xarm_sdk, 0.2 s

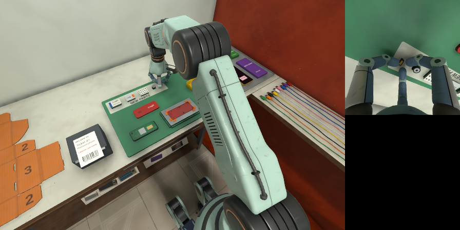R 598 -104 819, 0 -1 -100, 0 100 -1, 17, tips 0 -16 132, 14 8 133, -14 8 133. Base. Camera 46 171 1384, 50 -32 -81, -53 -84 0
arm.set_servo_cartesian([598.3, -103.6, 818.7, -179.6, -0.2, -179.8])
arm.set_gripper_position(99)
arm.move_thumb(0.0, -16.3, 132.2)
arm.move_index(14.3, 8.0, 132.7)
arm.move_middle(-14.0, 8.2, 132.7)
base.move(0.0, 0.0, 0.0)

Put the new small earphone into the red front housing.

arm.set_servo_cartesian([598.3, -103.6, 815.7, -179.6, -0.2, -179.8])
arm.set_gripper_position(100)
arm.move_index(14.4, 8.0, 132.6)
arm.move_middle(-13.5, 7.8, 132.6)
base.move(-0.1, 0.0, 0.0)
